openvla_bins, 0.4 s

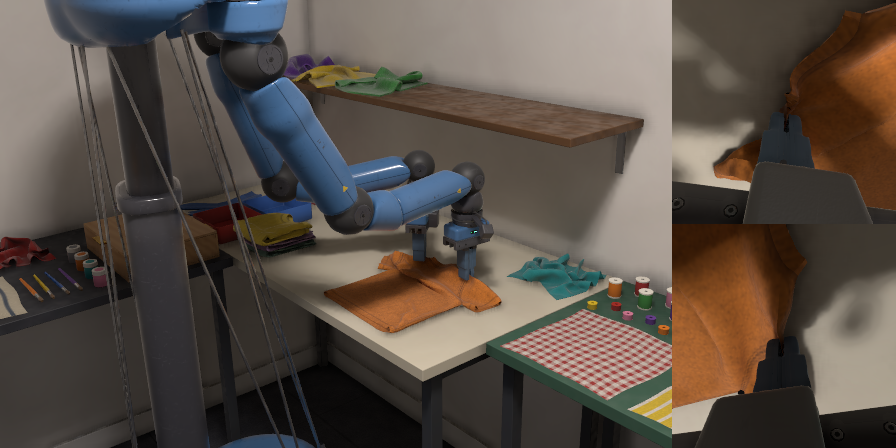R 296 111 1756, 5 94 35, 86 -21 45, 3. L 202 75 1871, 5 94 35, -28 34 -90, 2. Base. Camera 766, -5 -94 -34

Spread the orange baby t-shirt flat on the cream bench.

137 117 119 130 158 139 14 143 115 124 129 140 132 6 128 128 128
